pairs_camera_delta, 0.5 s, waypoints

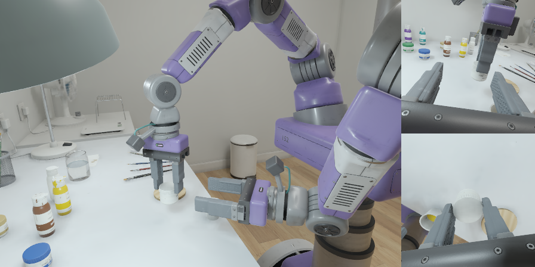R -76 121 617, 3 96 29, -92 -9 38, 44. L 15 125 541, -95 -7 32, 33 -28 90, 76. Camera 1130, -3 -96 -29

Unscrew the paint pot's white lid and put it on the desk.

R: position x=+66 y=-32 z=-75 rotation rx=+0.0 ry=-0.2 rz=-0.1 grip=-10 | L: position x=+0 y=+0 z=+0 rotation rx=+0.3 ry=+0.8 rz=+0.0
